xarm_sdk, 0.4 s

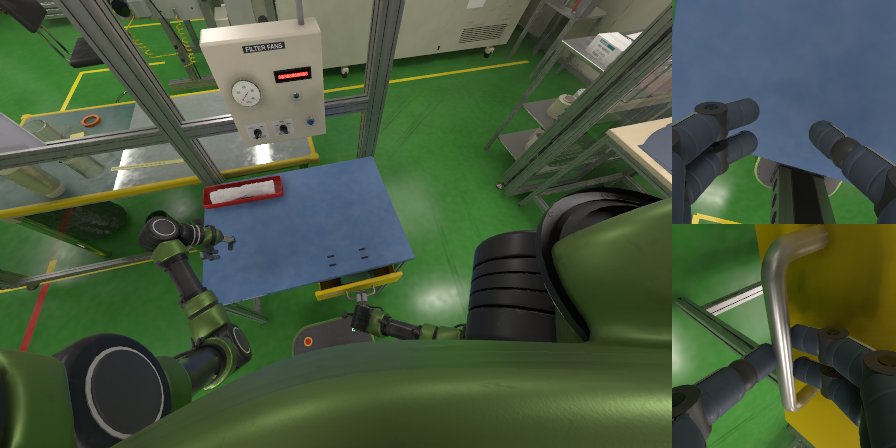R 249 -167 712, 67 -20 -71, 73 0 69, 5, tips 0 -11 144, 12 11 146, -12 11 146. L 477 307 967, 4 0 -100, 26 -97 1, 32, tips 0 25 146, 12 -24 147, -12 -24 146. Base. Camera 93 -14 1734, 45 -11 -88, -23 -97 0
right.set_servo_cartesian([248.6, -166.7, 712.2, 135.9, 8.6, 81.9])
right.set_gripper_position(36)
right.move_thumb(0.0, -11.3, 144.3)
right.move_index(11.5, 10.8, 146.4)
right.move_middle(-11.5, 11.5, 145.9)
left.set_servo_cartesian([476.7, 306.7, 967.0, 179.5, -2.1, 15.0])
left.set_gripper_position(214)
left.move_thumb(0.0, 24.9, 145.5)
left.move_index(11.5, -23.9, 146.6)
left.move_middle(-11.5, -24.1, 146.5)
base.move(0.0, 0.0, 0.0)

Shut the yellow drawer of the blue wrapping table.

right.set_servo_cartesian([279.8, -166.0, 714.1, 132.4, 7.8, 81.5])
right.set_gripper_position(0)
right.move_thumb(0.0, 13.1, 131.5)
right.move_index(11.5, -7.8, 137.0)
right.move_middle(-11.5, -6.1, 137.7)
left.set_servo_cartesian([476.9, 306.5, 966.8, 179.5, -2.0, 15.0])
left.move_thumb(0.0, 24.8, 145.6)
left.move_index(11.5, -23.9, 146.5)
base.move(0.0, -0.1, 0.0)
